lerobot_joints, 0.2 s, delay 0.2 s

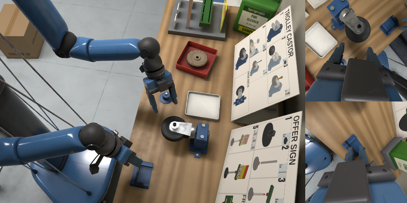R joints -19 -7 108 -7 -73 -45, 481 -104 93, 48 4 -88, 80 -44 42, 20. L joints -1 6 101 24 -85 -48, 542 114 135, 33 -42 -85, -79 -62 -1, 70. Torso joints 845. Base. Camera 615 -342 962, -13 48 -87, 98 21 -3
{"right_j1.pos": -19.2, "right_j2.pos": -7.1, "right_j3.pos": 108.3, "right_j4.pos": -7.1, "right_j5.pos": -73.2, "right_j6.pos": -45.2, "right_grip.pos": 21, "left_j1.pos": -1.4, "left_j2.pos": 5.6, "left_j3.pos": 100.6, "left_j4.pos": 24.1, "left_j5.pos": -84.7, "left_j6.pos": -48.2, "left_grip.pos": 75, "t1.pos": 845.0, "forward.pos": 0.0, "left.pos": 0.0, "turn_left.pos": 0.0}

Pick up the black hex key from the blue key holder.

{"right_j1.pos": -16.8, "right_j2.pos": -12.4, "right_j3.pos": 108.8, "right_j4.pos": -9.0, "right_j5.pos": -67.9, "right_j6.pos": -70.7, "right_grip.pos": 21, "left_j1.pos": -1.4, "left_j2.pos": 5.6, "left_j3.pos": 100.5, "left_j4.pos": 24.1, "left_j5.pos": -84.7, "left_j6.pos": -48.2, "left_grip.pos": 75, "t1.pos": 845.0, "forward.pos": -0.1, "left.pos": -0.1, "turn_left.pos": 0.0}
